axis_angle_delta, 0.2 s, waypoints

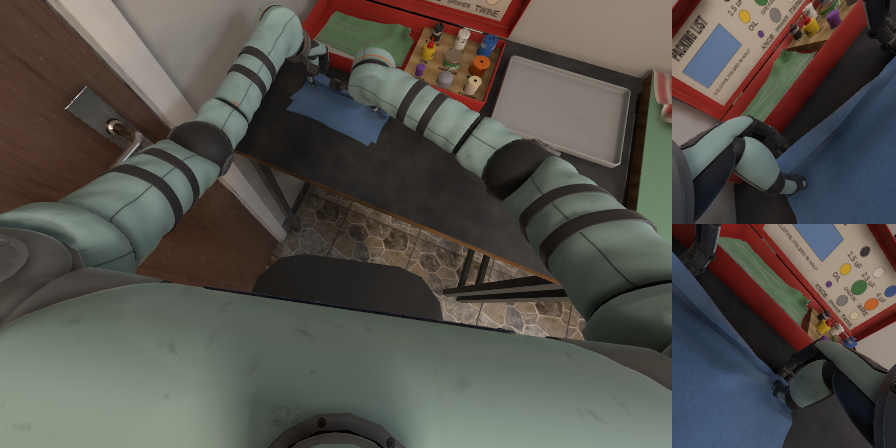R 589 -22 11, 0 1 -100, 92 -40 -1, 1, tips 14 36 100, 16 49 102, 3 51 102. L 670 142 13, -1 0 -100, -91 40 1, 30, tips 12 -13 105, 18 -55 105, 3 -56 105. Base. Head 8 66. Camera 108 9 549, 29 6 -95, 14 -99 -2

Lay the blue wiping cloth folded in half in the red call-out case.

right position: 0.3 -0.2 -0.3; rotation: -0.63 -0.65 -0.43 0.2; gripper: 0.0; thumb: 0.1 1.0 -0.4; index: 0.1 -0.9 -0.3; middle: 0.0 -0.3 0.0
left position: 0.4 -0.1 -0.2; rotation: -0.33 -0.94 -0.04 0.4; gripper: 0.0; thumb: 0.2 -2.6 -0.6; index: -0.1 1.3 -0.4; middle: 0.0 0.7 -0.2
base: 0.0 0.0 0.0
